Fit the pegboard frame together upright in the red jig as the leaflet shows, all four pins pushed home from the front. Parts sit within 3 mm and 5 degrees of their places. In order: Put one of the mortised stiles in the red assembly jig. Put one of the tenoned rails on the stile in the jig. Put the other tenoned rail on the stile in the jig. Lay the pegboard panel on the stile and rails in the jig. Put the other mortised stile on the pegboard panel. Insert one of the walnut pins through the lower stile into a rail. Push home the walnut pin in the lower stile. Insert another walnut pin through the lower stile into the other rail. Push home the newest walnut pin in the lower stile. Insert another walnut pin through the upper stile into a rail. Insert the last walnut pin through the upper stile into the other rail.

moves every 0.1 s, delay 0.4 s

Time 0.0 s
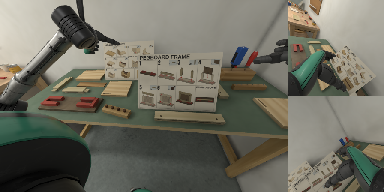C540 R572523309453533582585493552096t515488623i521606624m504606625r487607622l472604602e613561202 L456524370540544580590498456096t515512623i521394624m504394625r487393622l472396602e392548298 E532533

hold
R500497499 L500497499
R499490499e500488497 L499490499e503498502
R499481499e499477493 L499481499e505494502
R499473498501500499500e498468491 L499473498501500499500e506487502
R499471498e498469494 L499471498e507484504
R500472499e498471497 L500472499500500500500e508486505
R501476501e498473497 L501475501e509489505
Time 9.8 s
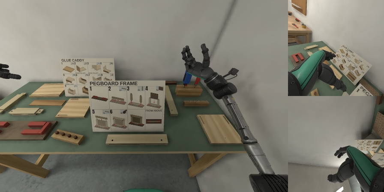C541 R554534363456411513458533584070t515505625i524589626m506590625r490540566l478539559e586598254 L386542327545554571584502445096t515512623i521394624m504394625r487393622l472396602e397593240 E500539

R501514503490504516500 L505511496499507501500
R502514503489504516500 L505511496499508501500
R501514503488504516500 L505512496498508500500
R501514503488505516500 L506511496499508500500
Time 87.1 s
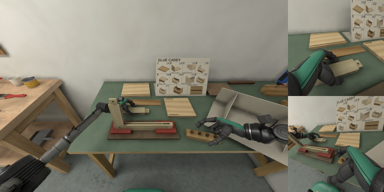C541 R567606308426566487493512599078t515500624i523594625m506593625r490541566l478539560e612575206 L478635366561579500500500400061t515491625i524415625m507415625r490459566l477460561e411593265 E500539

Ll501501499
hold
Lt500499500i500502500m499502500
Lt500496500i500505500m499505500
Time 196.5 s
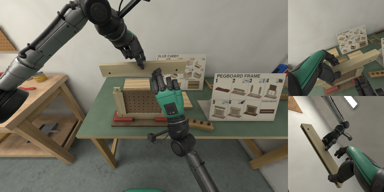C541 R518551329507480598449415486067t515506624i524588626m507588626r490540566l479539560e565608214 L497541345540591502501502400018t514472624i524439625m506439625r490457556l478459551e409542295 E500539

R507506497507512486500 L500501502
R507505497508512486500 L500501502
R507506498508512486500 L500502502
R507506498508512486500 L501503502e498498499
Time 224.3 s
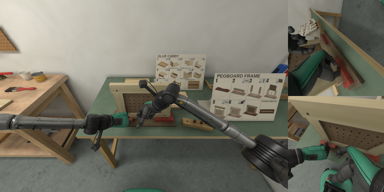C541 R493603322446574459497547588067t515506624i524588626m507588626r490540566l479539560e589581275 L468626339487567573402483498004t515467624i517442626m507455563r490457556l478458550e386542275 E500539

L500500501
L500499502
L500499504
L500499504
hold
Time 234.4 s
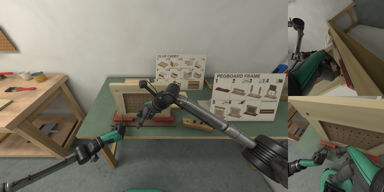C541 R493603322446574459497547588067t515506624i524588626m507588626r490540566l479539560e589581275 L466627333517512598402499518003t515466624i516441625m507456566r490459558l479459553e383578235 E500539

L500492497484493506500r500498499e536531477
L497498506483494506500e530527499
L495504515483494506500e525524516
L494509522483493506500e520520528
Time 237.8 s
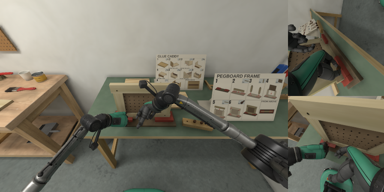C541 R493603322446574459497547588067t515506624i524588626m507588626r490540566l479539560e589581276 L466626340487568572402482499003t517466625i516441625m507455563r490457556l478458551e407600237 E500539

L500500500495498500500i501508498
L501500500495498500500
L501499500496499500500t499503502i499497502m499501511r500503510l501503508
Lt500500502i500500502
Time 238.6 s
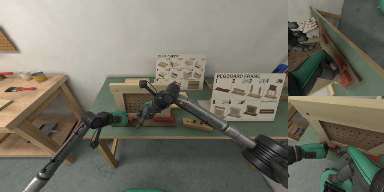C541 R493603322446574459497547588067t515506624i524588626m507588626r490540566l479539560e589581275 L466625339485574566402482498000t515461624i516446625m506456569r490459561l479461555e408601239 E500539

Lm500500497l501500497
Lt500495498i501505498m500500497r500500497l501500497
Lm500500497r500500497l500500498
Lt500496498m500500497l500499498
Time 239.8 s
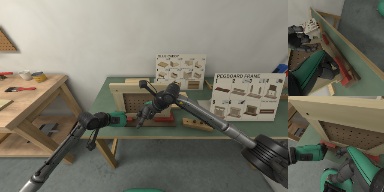C541 R493603322446574459497547588067t515506624i524588626m507588626r490540566l479539560e589581275 L462622334485574566402482498002t515466624i516441626m506456572r490460562l479461557e403598234 E500539

L451503501500505500500
L473501501
L492500500500501501500
hold
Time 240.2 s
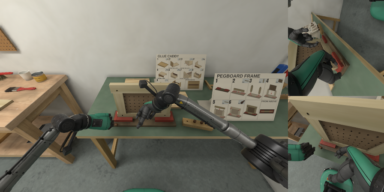C541 R493603322446574459497547588067t515506624i524588626m507588626r490540566l479539560e589581275 L442619330490574567402483504015t515474624i515432626m506456575r490460565l478461559e391588225 E500539

hold
L498497499496493501500t500499500i500502500
L496494497493486502500t501494499i501507499m500500498r500500499l500500499
L496495496493481503500t500499500i500502500m500500499r500499500l501500500
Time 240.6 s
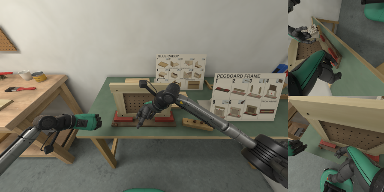C541 R493603322446574459497547588067t515506624i524588626m507588626r490540566l479539560e589581275 L432620331492574567402482508015t515474624i515432626m506456575r490460566l478461559e389586224 E500539

L498498496494481503500i500499500m500500501
L499500496495481502500m500500501r500500501
L499501497496481502500l500500501
L500502497497480502500e514513500
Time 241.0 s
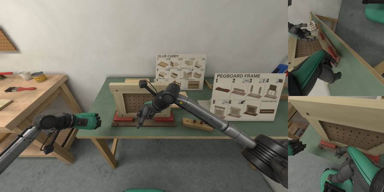C541 R493603322446574459497547588067t515506624i524588626m507588626r490540566l479539560e589581275 L431619330483577561402481497010t515471624i516436625m506456573r490460565l478461559e389586224 E500539

L501503497498480501500
L503502497500480501500
L504502498502480500500
L506502499504481500500
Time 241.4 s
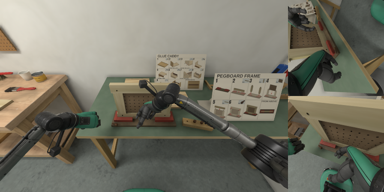C541 R493603322446574459497547588067t515506624i524588626m507588626r490540566l479539560e589581275 L429619328465580549407476472013t515473624i515433626m506456574r490460566l479461560e392589225 E500539

L508503500506481499500
L510502501507482498500
L511502502509483497500
L512502502510484497500
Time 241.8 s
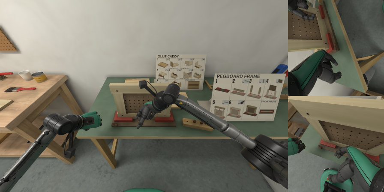C541 R493603322446574459497547588067t515506624i524588626m507588626r490540566l479539560e589581275 L430621327453580537419477447013t515473624i515433626m506456574r490460566l479461560e400595224 E500539

L514503502511484496500
L516502503512485495500
L518502503513487494500
L519502503515488493500
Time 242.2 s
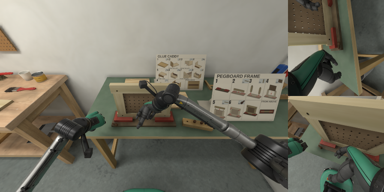C541 R493603322446574459497547588067t515506624i524588626m507588626r490540566l479539560e589581275 L434622327447578533434486426013t515473624i515433626m506456574r490460566l479461560e410601221 E500539

L520502503515489492500
L522503503515491492500e522503485
L523503503516492491500e509500490
L523504503516494491500e502499493
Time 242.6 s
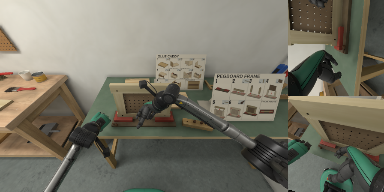C541 R493603322446574459497547588067t515506624i524588626m507588626r490540566l479539560e589581275 L440623328446577535450504413013t515473624i515433626m506456574r490460566l479461560e423606215 E500539

L523504502517495490500e501498494
L525509501517496489500e501499496
L524511501515497489500e505500496
L516508501510498493500e507500497
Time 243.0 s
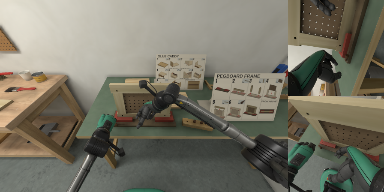C541 R493603322446574459497547588067t515506624i524588626m507588626r490540566l479539560e589581275 L449624330450574545464529411013t515473624i515433626m506456574r490460566l479461560e429606210 E500539

hold
L501500500
hold
hold
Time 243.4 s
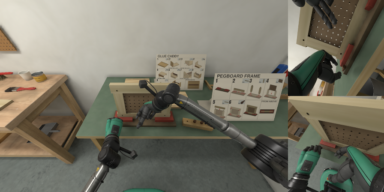C541 R493603322446574459497547588067t515506624i524588626m507588626r490540566l479539560e589581275 L459627331458570558474552418013t515473624i515433626m506456574r490460566l479461560e431606209 E500539

hold
L498504503500501500500
L496509505500501499500
L495511507
L496509506
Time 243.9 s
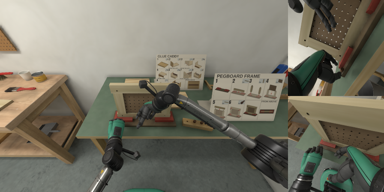C541 R493603322446574459497547588067t515506624i524588626m507588626r490540566l479539560e589581275 L460627331458569559475554419013t515473624i515433626m506456574r490460566l479461560e432606208 E500539

L496507506
L496506505
hold
hold
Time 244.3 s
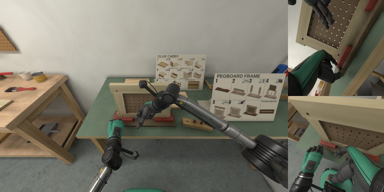C541 R493603322446574459497547588067t515506624i524588626m507588626r490540566l479539560e589581275 L459631333460570559475554420013t515473624i515433626m506456574r490460566l479461560e431606210 E500539

hold
L501500501
L501500502
hold
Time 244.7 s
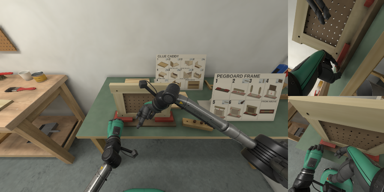C541 R493603322446574459497547588067t515506624i524588626m507588626r490540566l479539560e589581275 L457633335459570559475554420013t515473624i515433626m506456574r490460566l479461560e431606211 E500539

hold
hold
Lt500495500i500505500
hold
Li500505500
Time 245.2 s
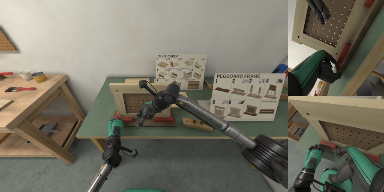C541 R493603322446574459497547588067t515506624i524588626m507588626r490540566l479539560e589581275 L458633335459570559475554420013t515473624i515433626m506456574r490460566l479461560e431607212 E500539

Lt500496500i500505500
Li500505500
Lt500499500i500501500
Lt500497499i501505498r500500499l500500499
Lt501492497i502510496m500500497r500500497l500500497
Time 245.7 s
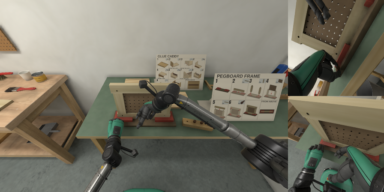C541 R493603322446574459497547588067t515506624i524588626m507588626r490540566l479539560e589581275 L458633335459570559475554420005t515468624i515439626m506456574r490460566l479461560e431607212 E500539

hold
Lt501491498m500500497r500500497l501500497
Lt501491498i501508498m500500497r500500497l501499498
Lm500500497r500500497l501499498
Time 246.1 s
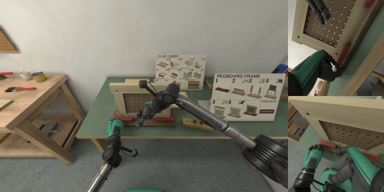C541 R493603322446574459497547588067t515506624i524588626m507588626r490540566l479539560e589581275 L458633335459570559475554420004t515467624i516441625m506456574r490460565l479461559e431607212 E500539

Lm500500497r500500497l500500498
L500495498
L500486495m500500497r500499497l500500498
L496478494498502502500
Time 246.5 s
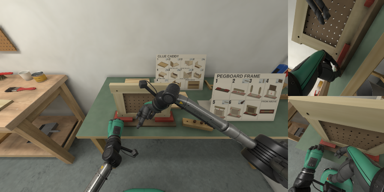C541 R493603322446574459497547588067t515506624i524588626m507588626r490540566l479539560e589581275 L458633335459570559475554420003t515467624i516441626m506456570r490460561l479460555e431607212 E500539

L490474496494505505500
L484473499491509508500m500500497r499499498l500499498
L481475503490511510500
L480476505490513511500
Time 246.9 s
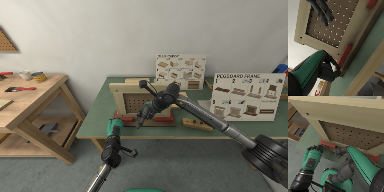C541 R493603322446574459497547588067t515506624i524588626m507588626r490540566l479539560e589581275 L457628334459570559474553419003t515467624i516441626m506456566r491459558l479460553e429606210 E500539

L481476505490514511500m500499499r500498499l500499499
L483475503490515511500
L484476502491515511500
L485476502492515510500
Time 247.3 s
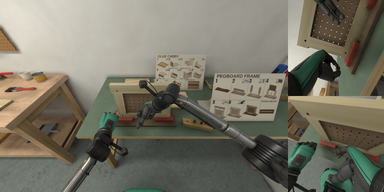C541 R493603322446574459497547588067t515506624i524588626m507588626r490540566l479539560e589581275 L450618334458572556456538419003t515467624i516441626m506456564r490459556l478459551e413602217 E500539

L486477503493516509500
L488479503493516509500
L490480502494517509500
L492482501495517509500
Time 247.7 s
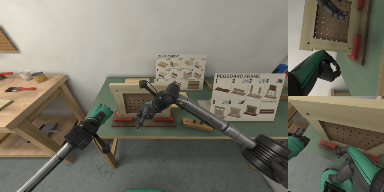C541 R493603322446574459497547588067t515506624i524588626m507588626r490540566l479539560e589581275 L443608335458572556435519427004t515467624i516441626m507455563r490457556l478458551e394591227 E500539

L495485500495518508500
L498489500496518508500
L501493500497518507500
L506500500497518507500
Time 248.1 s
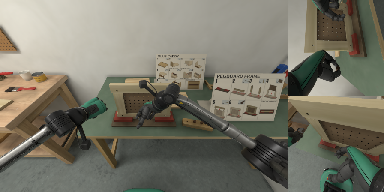C541 R493603322446574459497547588067t515506624i524588626m507588626r490540566l479539560e589581275 L439600337462571560418504443004t515467624i516441626m507455563r490457556l478458551e380573234 E500539

L512507500498519507500
L520517499499519506500
L527529498500518505500
L533538498500515504500
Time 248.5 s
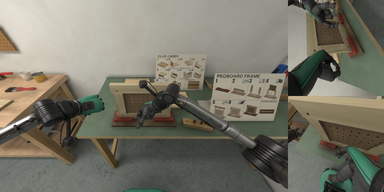C541 R493603322446574459497547588067t515506624i524588626m507588626r490540566l479539560e589581275 L440597337470570565406492466004t515467624i516441626m507455563r490457556l478458551e374560238 E500539

L535543499500511502500
L535545499500508501500
L535547498501507501500
L527536498501505501500
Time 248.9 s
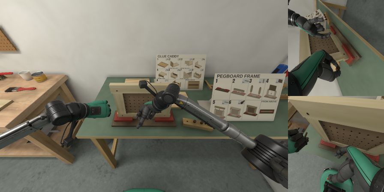C541 R493603322446574459497547588067t515506624i524588626m507588626r490540566l479539560e589581275 L450607337481569570402484490004t515467624i516441626m507455563r490457556l478458551e378568242 E500539

L514518498
L504504500
hold
hold
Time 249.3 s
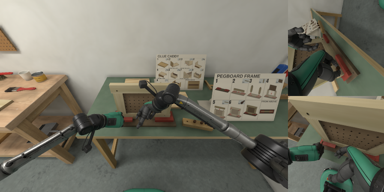C541 R493603322446574459497547588067t515506624i524588626m507588626r490540566l479539560e589581275 L464625336487568572402482499004t515467624i516441626m507455563r490457556l478458551e388582245 E500539

R497483487504501504500
R493467476509502509500 L499499501
R493466473512502513500 L500499501
R496477479513501514500 L500499501
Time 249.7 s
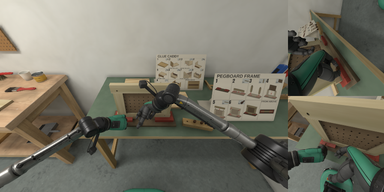C541 R493603322446574459497547588067t515506624i524588626m507588626r490540566l479539560e589581275 L465626336487568572402482500004t515467624i516441626m507455563r490457556l478458551e388583245 E500539

R500490485514501514500 L501500501
R504501490514500515500e523508461 L500500502
R509513494513498515500 L500500502t502492497
R513522497513497515500 L500500502
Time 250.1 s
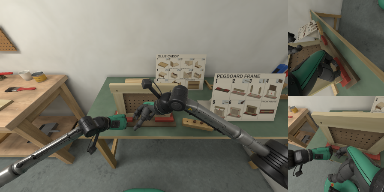C541 R491592313435570471493532595067t515506624i524588626m507588626r490540566l479539560e596582269 L465626337487568572402482500004t515467624i516441626m507455563r490457556l478458551e389583245 E500539

R518532499513497516500 L501499502501500500500
R520539500512496515500
R517533502508497511500
R512521504505499507500
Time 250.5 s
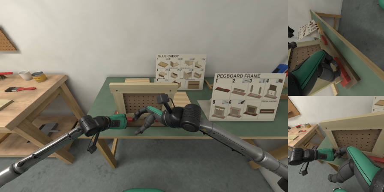C541 R493595311422560483486511598067t515506624i524588626m507588626r490540566l479539560e606583253 L465626337487568572402482500004t516467624i516441626m507455563r490457556l478458551e389583246 E500539

R507514503503499504500 L499500501
R506513502502499503500
R505513502502498503500
R506513502502499503500 L501500500
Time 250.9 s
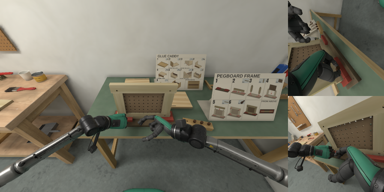C541 R499607311414549486481496598067t515506624i524588626m507588626r490540566l479539560e613578244 L465626338487567573402482500004t516467624i516441626m507455563r490457556l478458551e389583246 E500539

R505513503502500503500
R506514503502500503500 L500500501
R511523508503499504500
R517536513504497505500 L500500501
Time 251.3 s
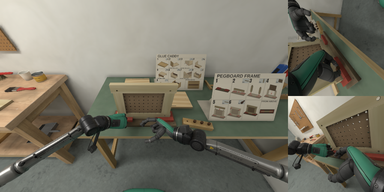C541 R501612312412546485479492597067t515506624i524588626m507588626r490540566l479539560e615573248 L465626338487567573402482500004t516467624i516441626m507455563r490457556l478458551e389583246 E500539

R514537510503496505500 L500500501500501500500
R507522504
L500499500
R500499499500500500500
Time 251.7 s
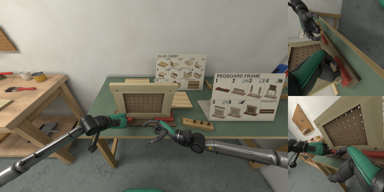C541 R505621316410541486479486597067t515506624i524588626m507588626r490540566l479539560e614564261 L465626338487567573402482500004t516467624i516441626m507455563r490457556l478458551e389584246 E500539

hold
hold
L500500502498498500500
L500500504496497500500
